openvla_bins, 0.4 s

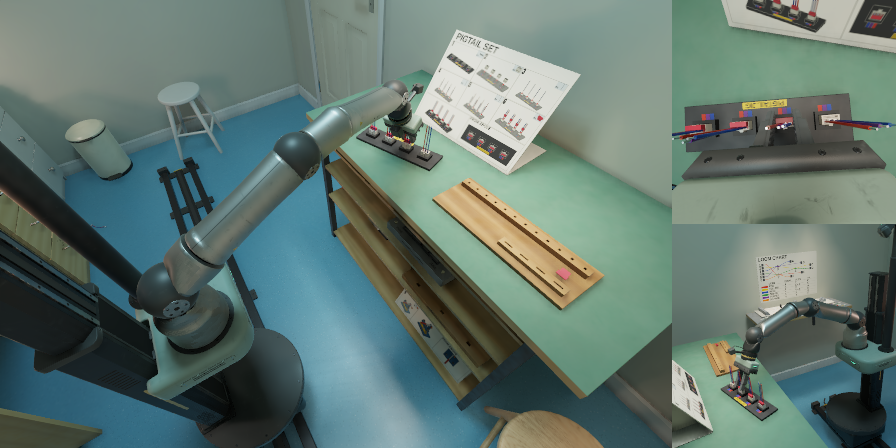R 238 -284 1041, 38 26 89, 75 47 -46, 24. Base. Camera 697, -8 -63 -77

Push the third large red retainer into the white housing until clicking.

128 129 130 128 128 128 90 128 128 128
